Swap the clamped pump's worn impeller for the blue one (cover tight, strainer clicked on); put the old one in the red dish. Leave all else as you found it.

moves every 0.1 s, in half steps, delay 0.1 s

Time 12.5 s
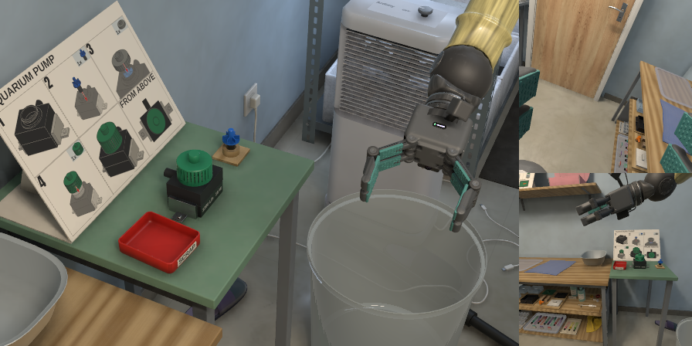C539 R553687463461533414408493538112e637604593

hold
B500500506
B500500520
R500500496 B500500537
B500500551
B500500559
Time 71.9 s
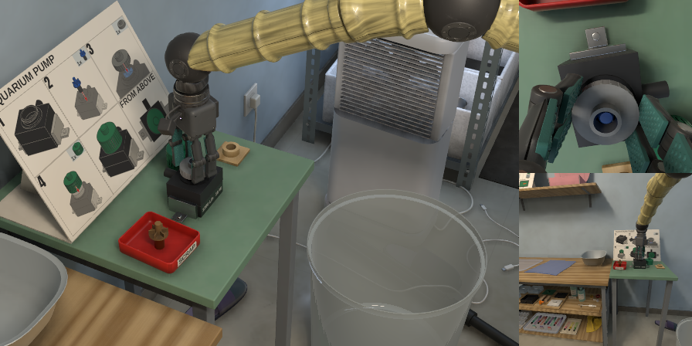C539 R474757573500600500440500580053e575649533

R500500500500502502500
hold
hold
R500500500500500500515
hold
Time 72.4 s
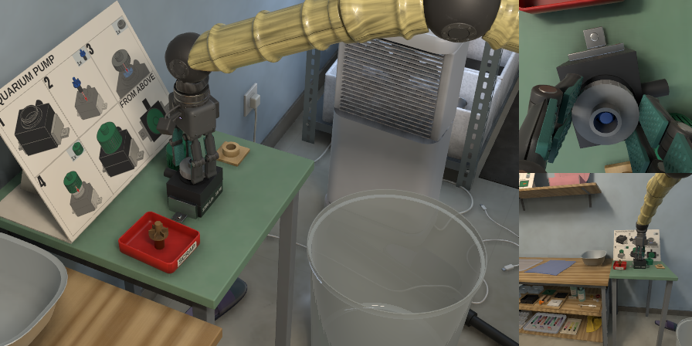C539 R474757573500600500441500581053e575649532

hold
R502498498
R502498498500498502500
R500498500500490500500
R500500500502478500500
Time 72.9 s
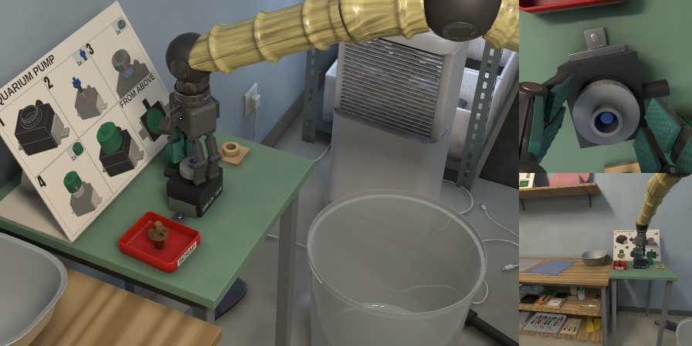C539 R474757573500600500440500580068e575649532

R500500500502456500500
R500500498500436500500
R500498500500416500500
R500498502500400500500
R500498500500394500500
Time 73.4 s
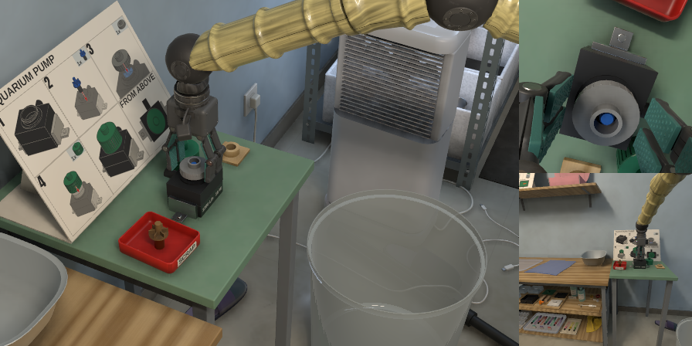C539 R474757573500600500406500534068e576647537

R500498500500392500500
R500500500500392498500
R500500500500392498500
R500500500500392500500
R502498500500390500500
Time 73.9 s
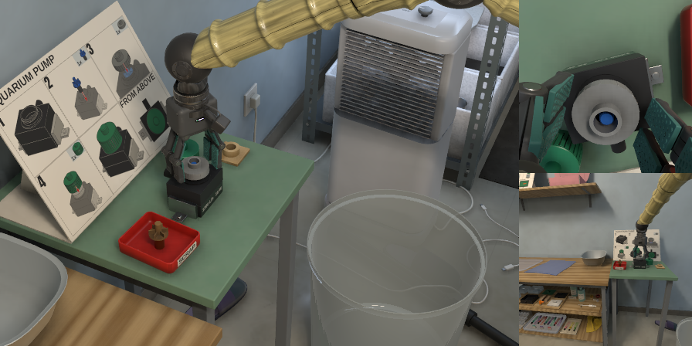C539 R474757573500600500423500437068e577644548

R502498500500390500500
R500500500500392500500
R500500500500392500500
R500498500500390500500
R500498498500392500500
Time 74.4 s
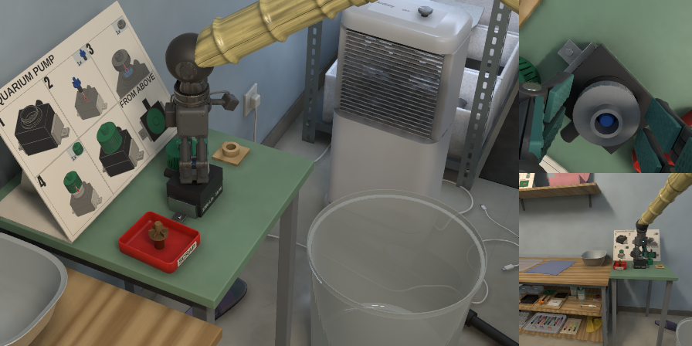C539 R474757573500600500516500401068e579643560

R500500498500392500500
R500502500500392500500
R500500500500390500500
R502500500500390500500
R502500500500392500500
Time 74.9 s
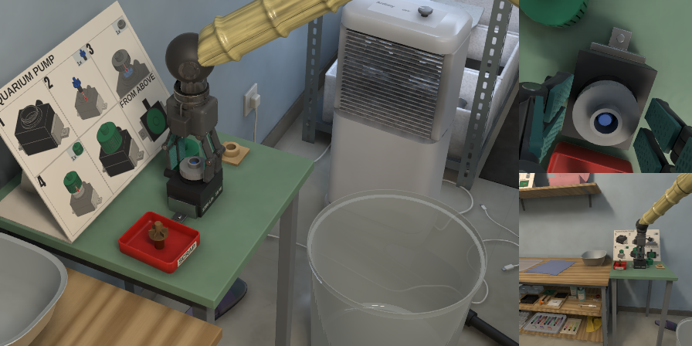C539 R474757573500600500593500464068e581645571

R500500500500392500500
R500500500500392500500
R500500500500392500500
R502500500500392500500
R500500500500402500500
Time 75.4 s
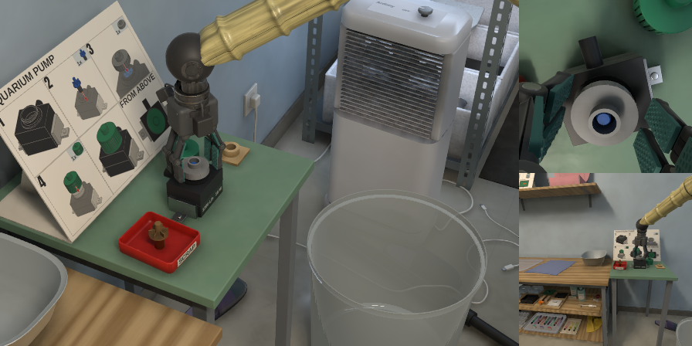C539 R474757573500600500578500562068e583649581

R500500498500416500500
R500500500500438500500
R502500498500460500475
R500498498500480500500
hold
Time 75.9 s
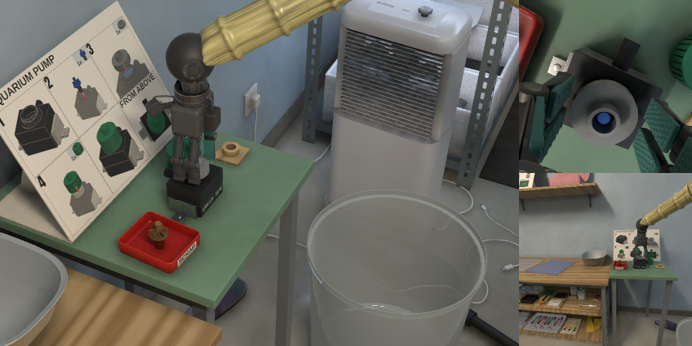C539 R474757573500600500529500596060e584652587

R500500502
hold
R500500502500520500500
R500500502500542500500
R500500502500566500500
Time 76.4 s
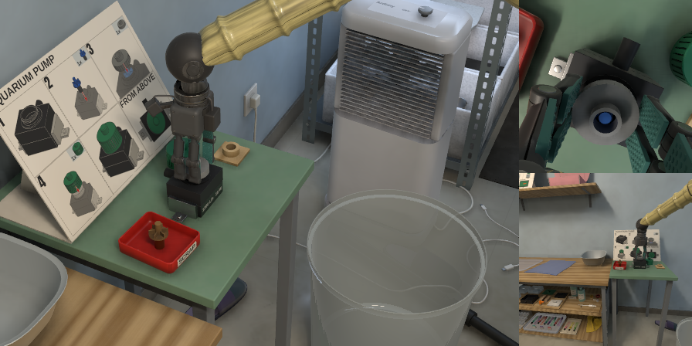C539 R474757572500600500537500593053e584652586

R500500500500586500500
R500500500500600500500
R500500502500606500500
R500500502500610500500
R500500502500614500500
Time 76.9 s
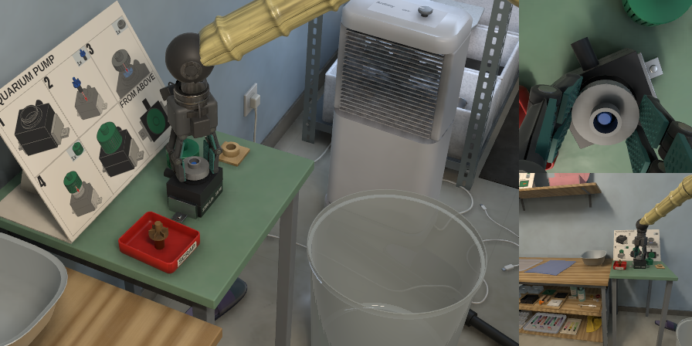C539 R474757572500600500595500532053e583648579

R500500502500616500500
R500500502500614500500
R500500502502614500500
R500500500502616500500
R500500500500616500500
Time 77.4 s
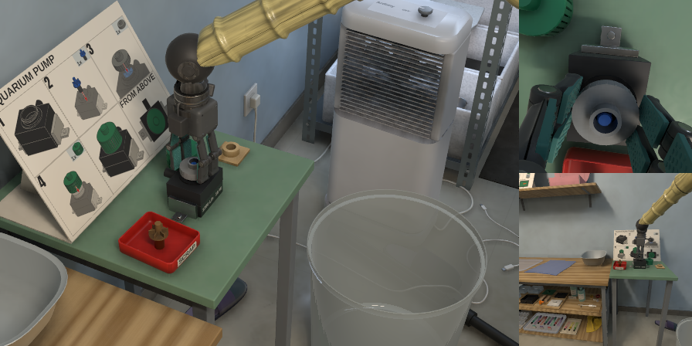C539 R474757572500600500573500431053e581645569

R500500502500612500500
R502500502500614500500
R500500500500614500500
R500500500500614500500
R500500500500614500500
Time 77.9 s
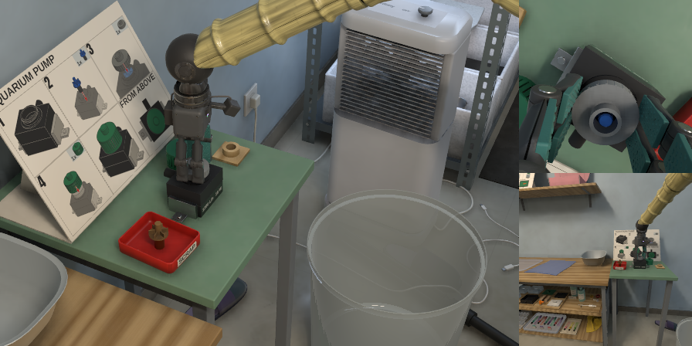C539 R474757573500600500473500404053e579643556

R500500500500614500500
R502500500500612500500
R502500500500612500500
R502500500500614502500
R502500500500614502500
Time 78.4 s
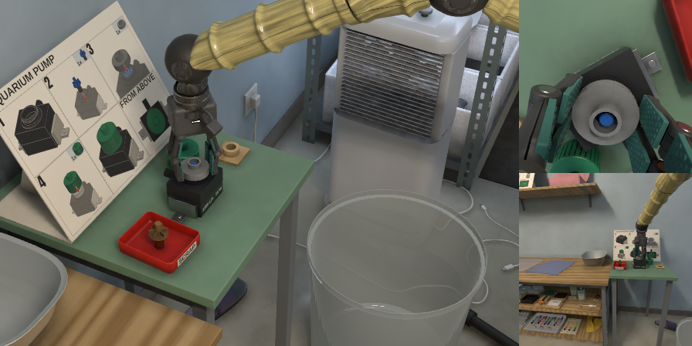C539 R474757573500600500402501478053e577645544

R502500500500614502500
R500500500500602502500
R500500500500590502500
R500500500500568502500
R500500500500544502500
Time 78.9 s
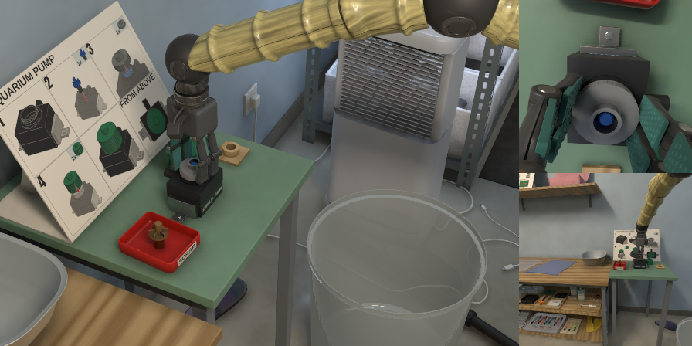C539 R474758573500600500426501567053e575648535

R500500500502522502500
hold
hold
R500500500500500500500
hold
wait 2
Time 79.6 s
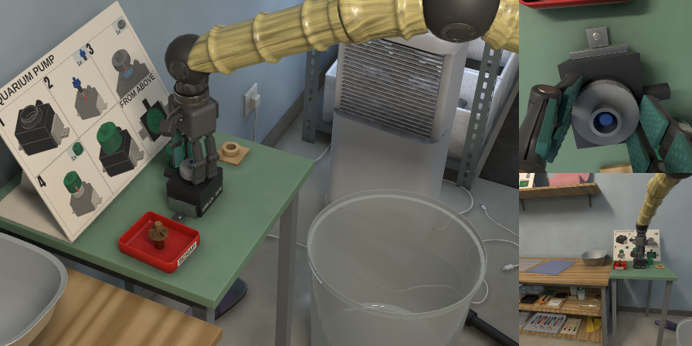C539 R474758573501600499437501578053e575649533

R500500500500500500514
hold
hold
R502498500502500502500
hold
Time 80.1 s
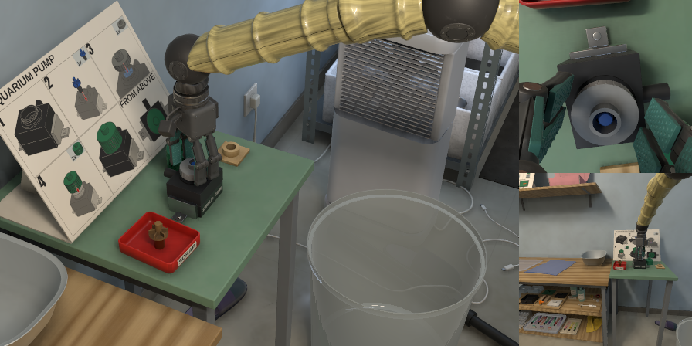C539 R474758573500600500437501578068e575650533

R500498498500492500500
R500500500500482500500
R500500500500464500500
R500498498500442500500
R500498498500420500500
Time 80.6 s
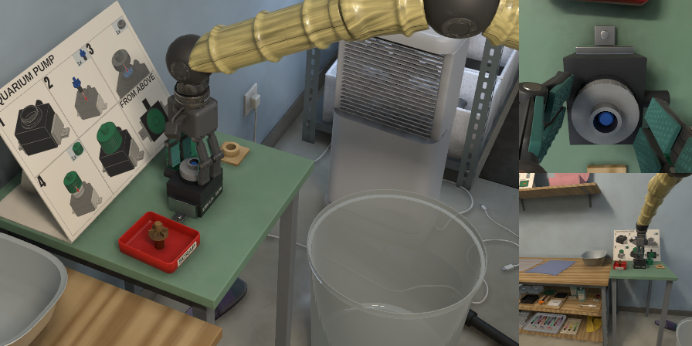C539 R474758573500600500422500563068e575648534

R500498500500404500500
R500498502500396500500
R500498500500392500500
R502500500502390498500
R500500500502390498500
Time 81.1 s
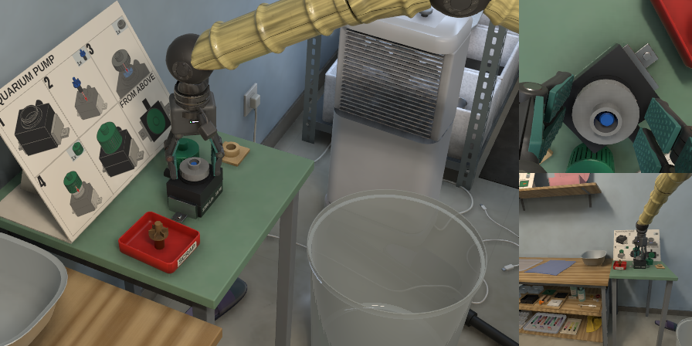C539 R474757573500600500403500474068e577645543

R500500500500392500500
R500500500500390500500
R502498500500392500500
R500498498500392500500
R500498500500392500500
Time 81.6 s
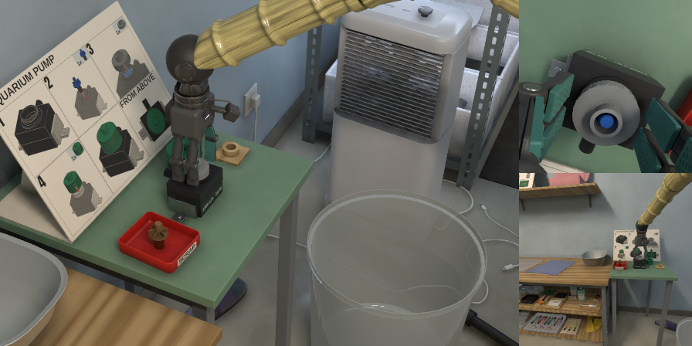C539 R474758573500600501474500404068e578643555

R500500500500392498500
R500500500500392498500
R500500500500392500500
R502500500500392500500
R502500500500392500500
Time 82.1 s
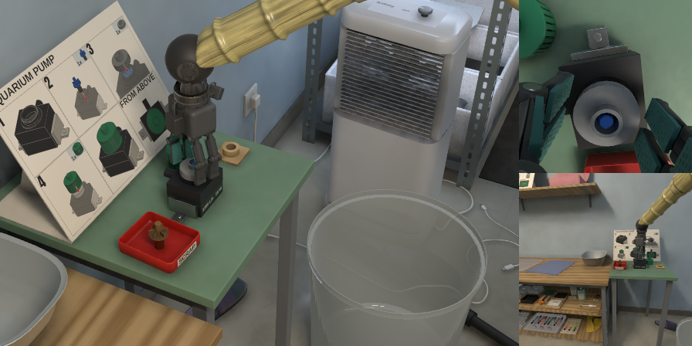C539 R474757573500600500570500428068e580644566

R500500500500392500500
R500500500500392500500
R500500500500392500500
R500500500500392500500
R500500498500392500500
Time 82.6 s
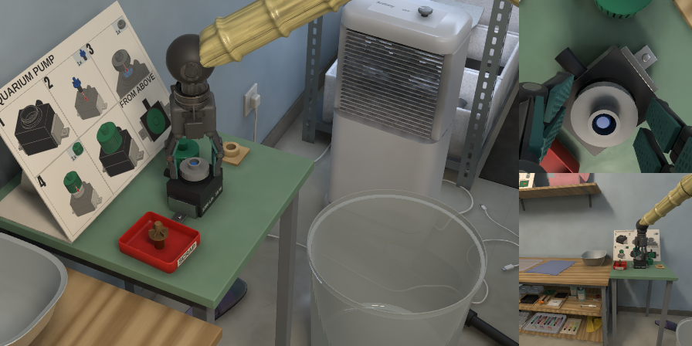C539 R474757573500600500597500523068e582647577

R502500498500390500500
R502500500500398500500
R500498500500410500500
R500500500500432500500
R500500500500454500475
